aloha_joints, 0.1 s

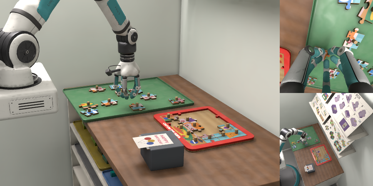R joints -31 40 103 0 38 -25, 517 279 826, 0 -1 -100, 55 83 -1, 24, tips 0 -20 147, 18 -6 147, 12 16 147, -12 16 147, -19 -6 146. Torso joints 662. Base. Camera -10 -1254 1423, 33 88 -34, 93 -36 0
[-0.549, 0.696, 1.789, -0.007, 0.659, -0.431, 0.15, 0.000, -0.020, 0.147, 0.018, -0.006, 0.147, 0.012, 0.016, 0.147, -0.012, 0.016, 0.147, -0.019, -0.006, 0.146, 0.662, 0.000, 0.000, 0.000]

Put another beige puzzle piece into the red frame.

[-0.644, 0.687, 1.809, -0.005, 0.645, -0.216, 0.15, 0.000, -0.020, 0.146, 0.018, -0.006, 0.146, 0.012, 0.016, 0.147, -0.012, 0.016, 0.147, -0.019, -0.006, 0.146, 0.662, 0.000, 0.000, 0.000]
